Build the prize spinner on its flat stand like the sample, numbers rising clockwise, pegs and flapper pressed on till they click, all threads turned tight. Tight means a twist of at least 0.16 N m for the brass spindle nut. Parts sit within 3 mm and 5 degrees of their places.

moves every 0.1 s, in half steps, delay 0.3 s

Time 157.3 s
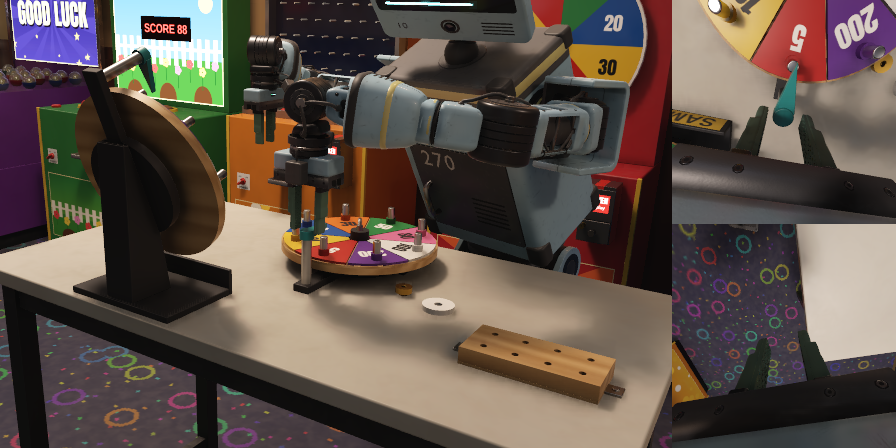C516 R459576681501600499450500413034e482549748 L489588538500600500583500445038e564541522

L607536466e605518448
L610542467500500500500
L608542468
L607544466
L601544468
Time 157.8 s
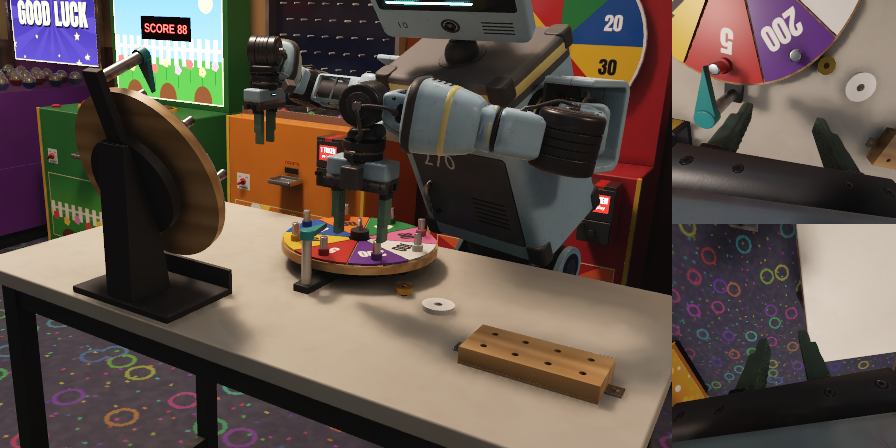C516 R459576681501600499450500413034e482549748 L514589530500600500583500445072e585542510

L587542472499500498500
L563538480e565508498
L537534488
L516522495
L506510498
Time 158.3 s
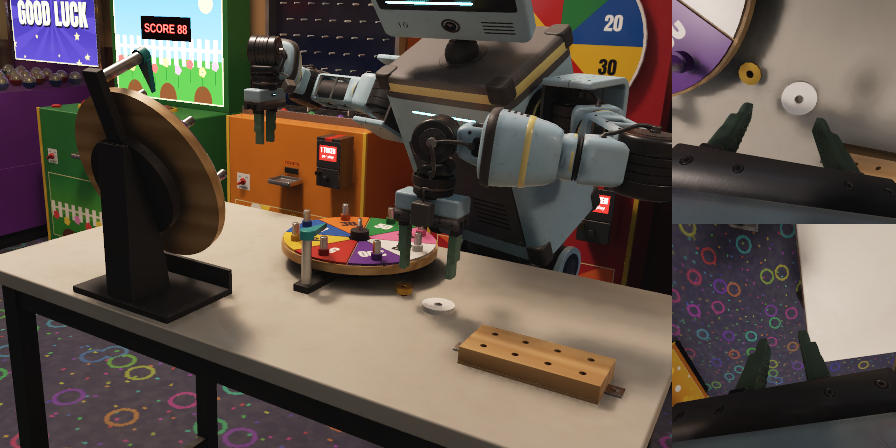C516 R459576681501600499450500413034e482549748 L541601522500600499583500445072e614548504

hold
hold
L500516500
L500530500
L500534500
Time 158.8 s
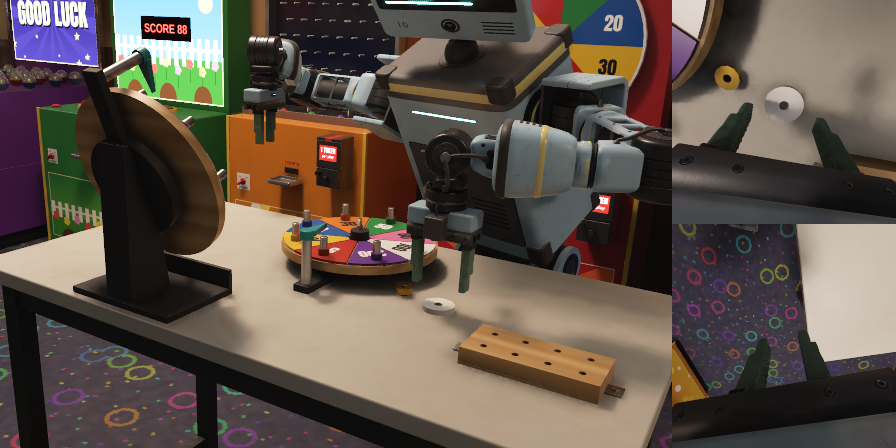C516 R459577681501600499450500413034e482549748 L544605521500600499583500445072e620549504

L500532500
L500530500
L500526500500500500460
L502514499500500500460
L500504500500500500460
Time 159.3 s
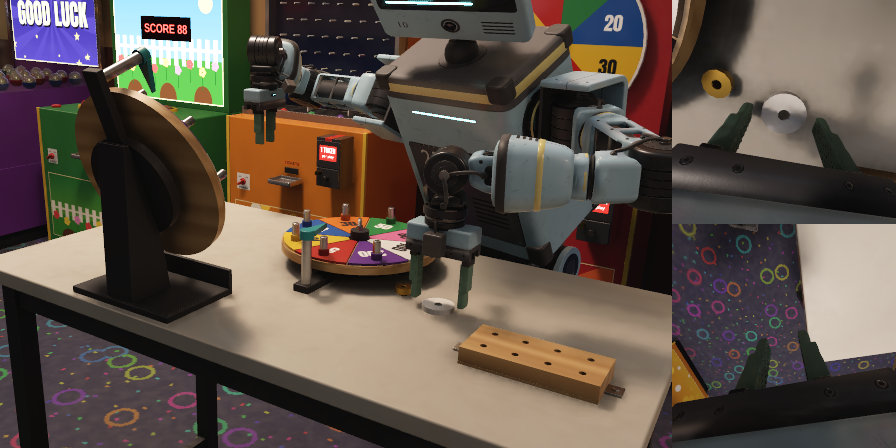C516 R459577681501600499450500413034e482549748 L544612521500600499583500445072e619552504

L500500500500500500460
L500496500500500500490
L499476503500502500490
L497450507500502500490
L489424519500502500500e486466497
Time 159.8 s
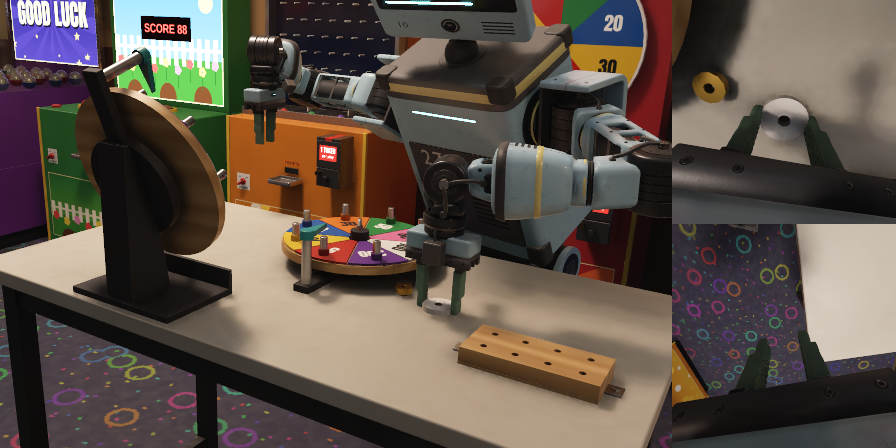C516 R459577681501600499450500413034e482549748 L544615521500600499583500445049e619554504

L477410539500504500500e467460498
L461416568500506500500e441464501
L448438592502506499500e412470508
L440464606502506499500
L436484611
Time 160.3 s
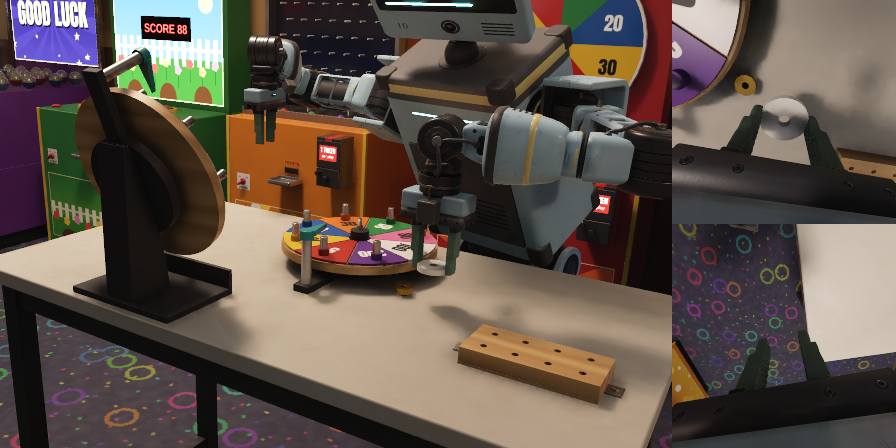C516 R459577681501600499450500413034e482550748 L541597527500600499582500442049e616547504

L436494614501504502500
L437496613501506502500e392492540
L443496602503506501500e403490545
L448496589e417494545
L463498565501502502500e442498536
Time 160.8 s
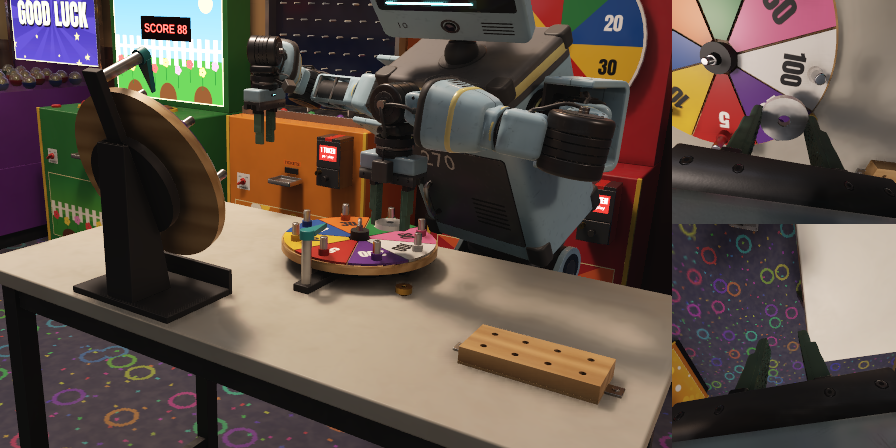C516 R459577681501600500450500413034e482549748 L524590556500600499579499438049e588543509

L479500540500502500500e465498523
L490500518e485500510
L497500507e495502503
Le502498499
hold
